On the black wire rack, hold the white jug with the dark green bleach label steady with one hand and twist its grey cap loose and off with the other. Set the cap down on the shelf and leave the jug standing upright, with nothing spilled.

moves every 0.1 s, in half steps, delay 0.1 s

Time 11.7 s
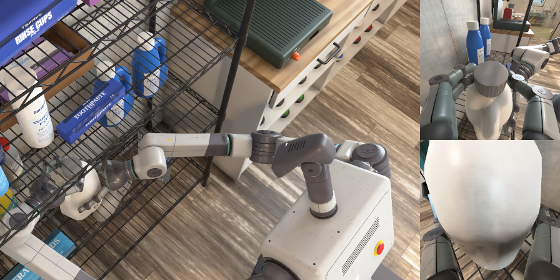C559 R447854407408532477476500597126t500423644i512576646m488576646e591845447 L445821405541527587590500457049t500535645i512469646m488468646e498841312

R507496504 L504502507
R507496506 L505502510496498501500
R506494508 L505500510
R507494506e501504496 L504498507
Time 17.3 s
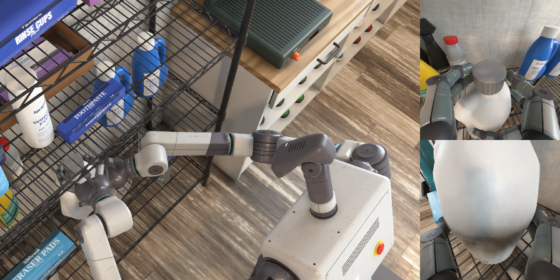C559 R448854409408532477476500597111t500435646i512563647m488562647e592846448 L447822407447529579583500556057t500537645i512463647m488463647e510850285

L493494496502566501500t500502501i500498500m500498500e490512541
L494494498502566501500m500500501e481506565
L496494499502566501500m500501500
L496494499504566501500m500501500
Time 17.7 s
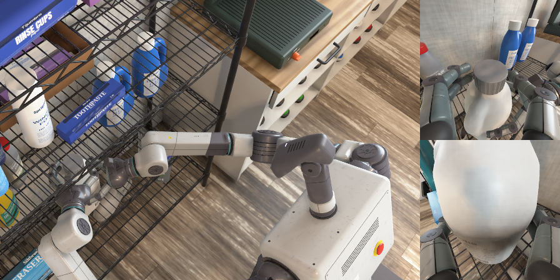C559 R448854409408532477476500597111t500434646i512563647m488562647e592846448 L446823407489529595599500512065t500541645i512459647m488459647e508852291

L496494499502564501500
L498494501502554501500
L499492502500542500500
L502496501499522502500
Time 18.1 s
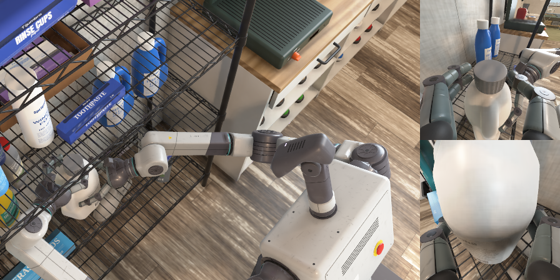C559 R448854409408532477476500597111t500434646i512563647m488562647e592846448 L445822407532527591594500467064t500541646i512460647m488460647e500844308

L502496499499506502500
hold
hold
Lt500497500i500503500m500503500
Lt500495500i500505500m500505500
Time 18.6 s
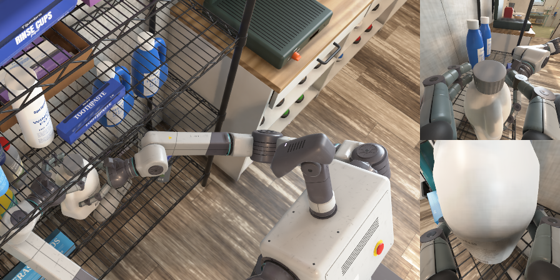C559 R448854409408532477476500597111t500434646i512563647m488562647e592846448 L445822406541527587590500457064t500541646i512460647m488460647e498840312

L502496501500498500500t500495500i500505500m500505500
Lt500495500i500505500m500505500
L504496499500498500500t500495500i500505500m500505500
L504496499500494500500t500500499i500505500m500501500
